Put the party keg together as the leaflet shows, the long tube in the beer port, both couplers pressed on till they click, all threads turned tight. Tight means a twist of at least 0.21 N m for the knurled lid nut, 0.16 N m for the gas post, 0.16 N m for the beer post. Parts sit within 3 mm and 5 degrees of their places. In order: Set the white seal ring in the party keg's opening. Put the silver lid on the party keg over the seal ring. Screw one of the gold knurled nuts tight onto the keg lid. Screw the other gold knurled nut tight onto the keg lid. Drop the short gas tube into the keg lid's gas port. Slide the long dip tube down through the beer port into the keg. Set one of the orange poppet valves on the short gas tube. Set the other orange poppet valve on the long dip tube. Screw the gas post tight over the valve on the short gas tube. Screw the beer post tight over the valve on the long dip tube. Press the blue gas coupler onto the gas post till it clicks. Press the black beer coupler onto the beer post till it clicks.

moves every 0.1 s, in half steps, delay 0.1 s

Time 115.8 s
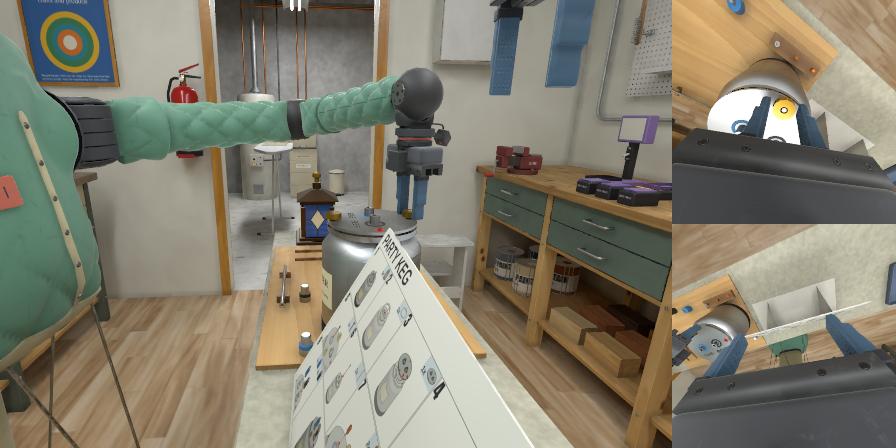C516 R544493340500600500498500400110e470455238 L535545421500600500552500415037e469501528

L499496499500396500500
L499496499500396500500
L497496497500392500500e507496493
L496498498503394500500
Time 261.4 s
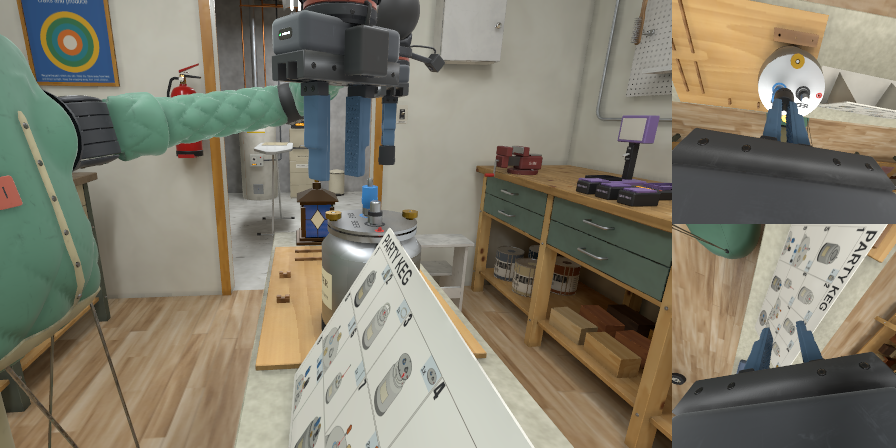C516 R501513337499600500576500565034e437420234 L523511423500600500502500400009e464490531

L475534439500496500500
L484546461
L491548484
L496536496
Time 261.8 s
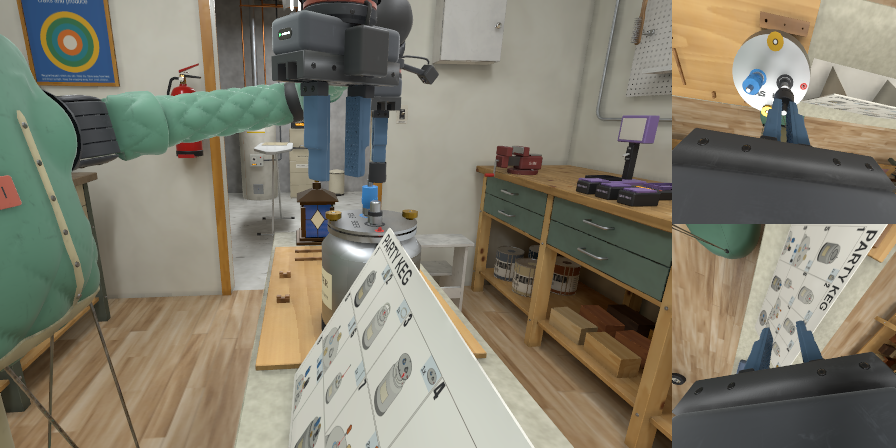C516 R501513337499600500576500565034e437420234 L518520412500600500504500400009e470489525

L496522498
L496508498
hold
hold
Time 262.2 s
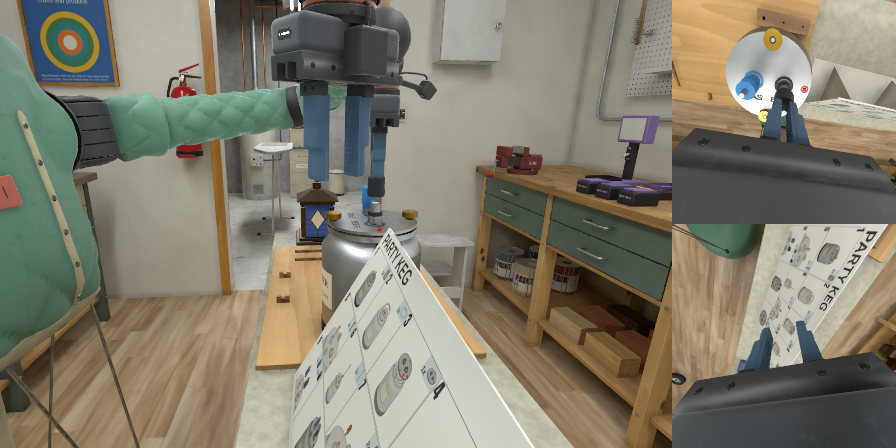C516 R500513337499600500576500565034e437420234 L518524411500600500504500400009e470492526

hold
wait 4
L497502500
L497506500
L497508500
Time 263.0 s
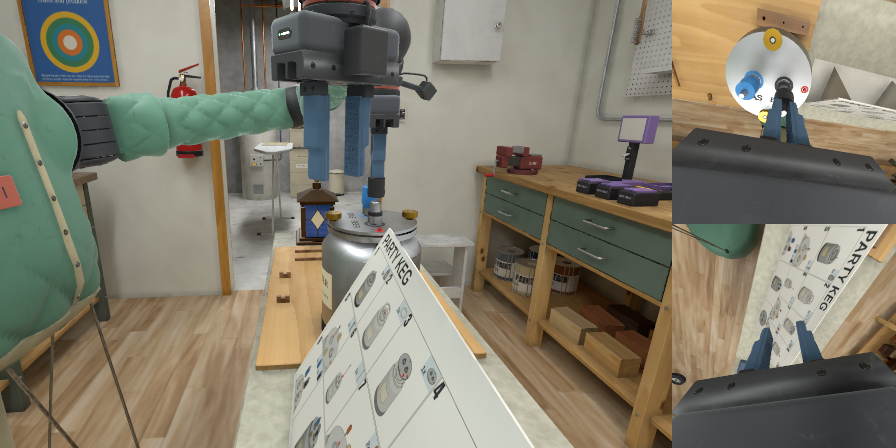C516 R500513337499600500576500565034e437420234 L518525411500600500504500400009e470492526

L497508500
L497508500
L497506500
L497512500
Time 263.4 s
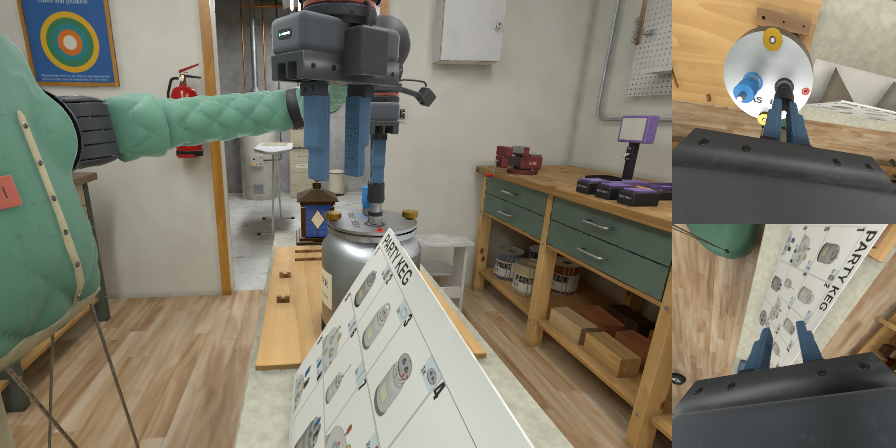C516 R501513337499600500576500565034e437420234 L518527412500600500504500400009e470493526

L499520499
L499524499
L499522499e503512500
L497518500e503506497
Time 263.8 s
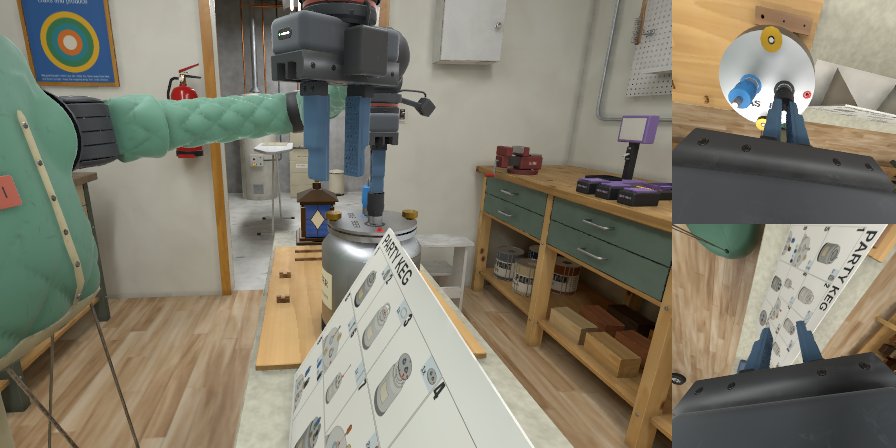C516 R500513337499600500576500565034e437420234 L518531412500600500504500400009e470496526

L497520500
hold
L497520500
hold
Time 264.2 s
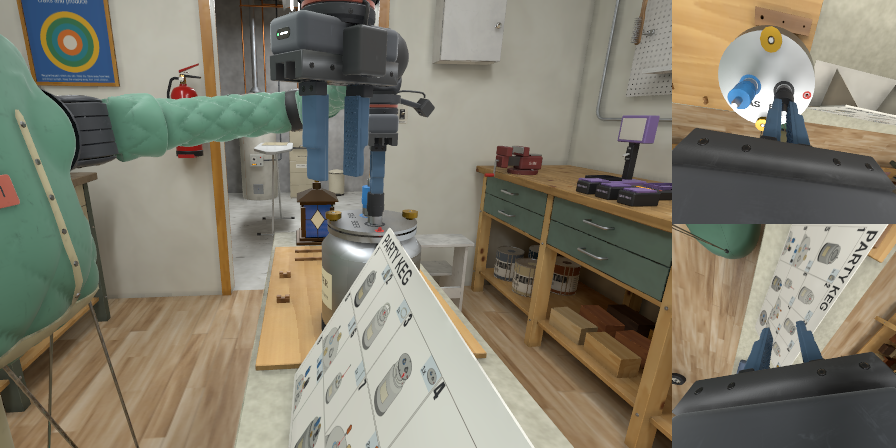C516 R500513337500600500576500565034e437420234 L518532411501600500504500400009e470495527

L497520500
L497518500
L497508500
L497498500
L497494500
L497490500
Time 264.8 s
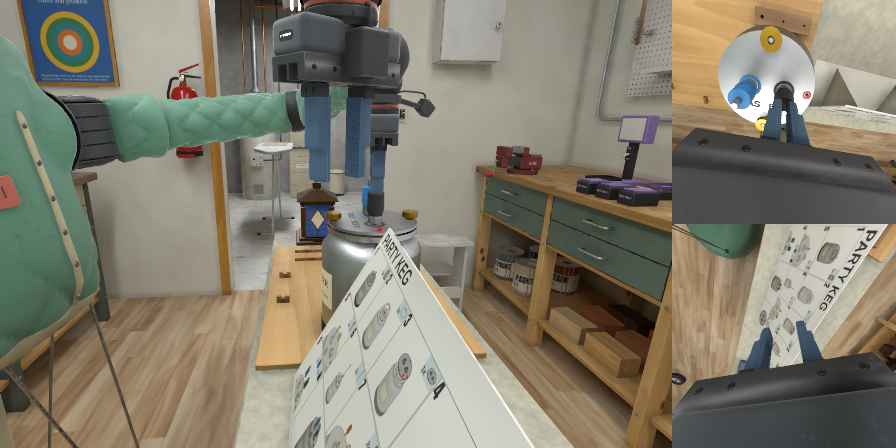C516 R501514337499600500576500565034e437420234 L518532412500600500504500400009e470495527

hold
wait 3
L497494500
L497496500
hold
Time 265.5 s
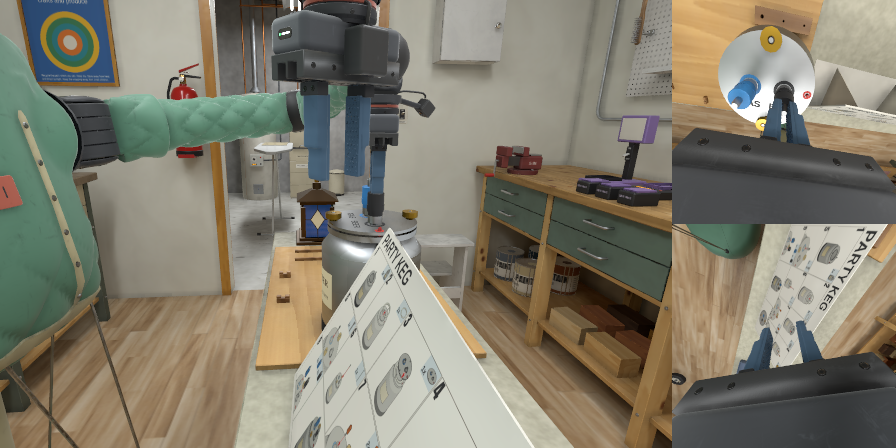C516 R500513337499600500576500565034e437420234 L518532412500600500504500400009e470495527

hold
L497496500500500500511
hold
hold
hold
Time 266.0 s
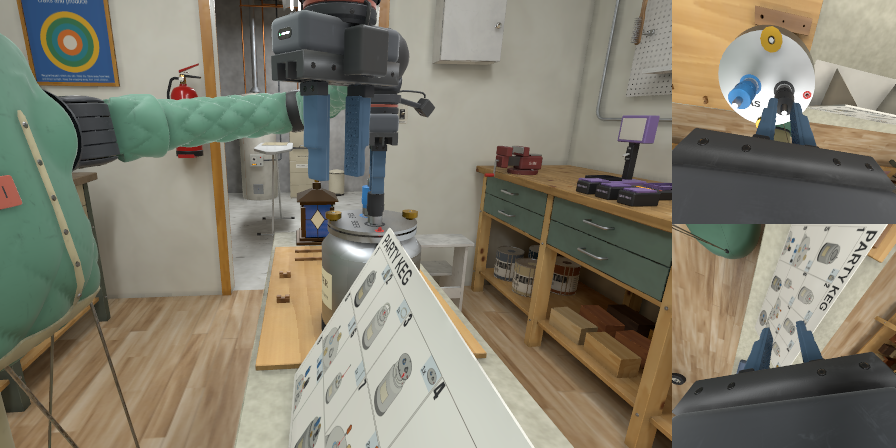C516 R500513337499600500576500565034e437420234 L518531412500600500504500400020e470495527

hold
hold
L499486499
L497472500
L496460504
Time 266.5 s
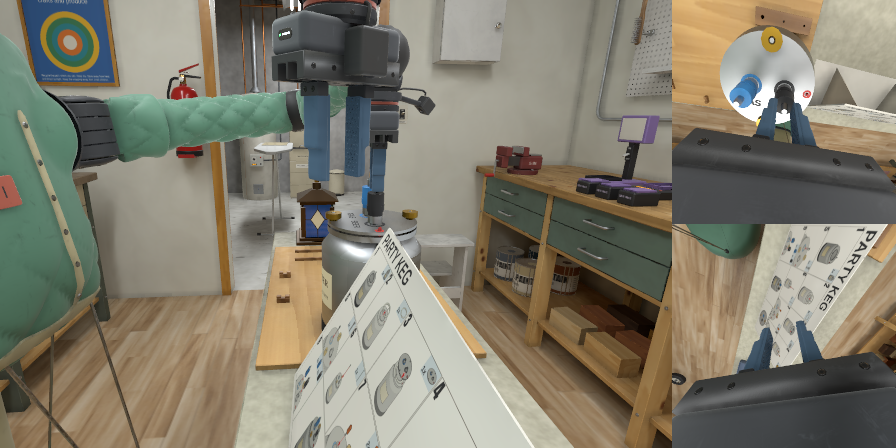C516 R501513337499600500576500565034e437420234 L518530412500600500504500400020e470495527

L495456512
L493466534
L487478557e463500536
L482484584e444502551
